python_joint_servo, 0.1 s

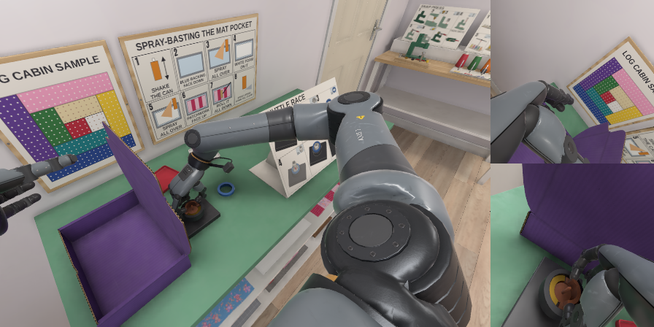R joints 58 75 -71 100 121 -52 -64, 535 -234 53, 0 1 -100, 10 99 1, 20, tips 17 21 107, 26 71 109, 6 44 69, -13 40 60. L joints 71 63 -47 128 -132 76 -16, 530 -5 350, 53 -78 -32, -66 -62 43, 96, tips 17 13 122, 29 -106 123, 6 -107 125, -18 -107 121. Torso joints 661. Base. Camera 110 -58 604, 54 -52 -66, -69 -72 0
right.servo_j([1.008, 1.316, -1.241, 1.740, 2.109, -0.900, -1.116])
right.gripper.move(0.020)
right.move_thumb(0.017, 0.021, 0.107)
right.move_index(0.026, 0.071, 0.109)
right.move_middle(0.006, 0.044, 0.069)
right.move_ring(-0.013, 0.040, 0.060)
left.servo_j([1.233, 1.098, -0.822, 2.235, -2.306, 1.322, -0.285])
left.gripper.move(0.096)
left.move_thumb(0.017, 0.013, 0.122)
left.move_index(0.029, -0.106, 0.123)
left.move_middle(0.006, -0.107, 0.125)
left.move_ring(-0.018, -0.107, 0.121)
torso.move(0.661)
base.move(0.000, 0.000, 0.000)

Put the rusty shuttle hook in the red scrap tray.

right.servo_j([1.009, 1.319, -1.236, 1.742, 2.114, -0.904, -1.117])
right.gripper.move(0.006)
right.move_thumb(0.018, 0.032, 0.105)
right.move_index(0.025, 0.061, 0.105)
right.move_middle(0.006, 0.044, 0.066)
right.move_ring(-0.013, 0.041, 0.058)
left.servo_j([1.233, 1.098, -0.822, 2.234, -2.305, 1.321, -0.286])
